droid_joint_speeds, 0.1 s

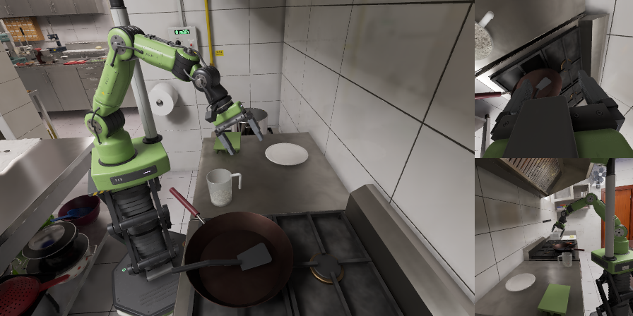R joints -48 30 -3 88 2 31 -100, 416 384 314, 40 33 -85, 47 73 50, 94. Torso joints 320. Camera 986 81 672, -76 36 -54, 45 89 -4

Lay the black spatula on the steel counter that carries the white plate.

[0.85, 0.54, 0.19, -0.46, -0.10, 0.26, 0.60, 0.00, -0.003]
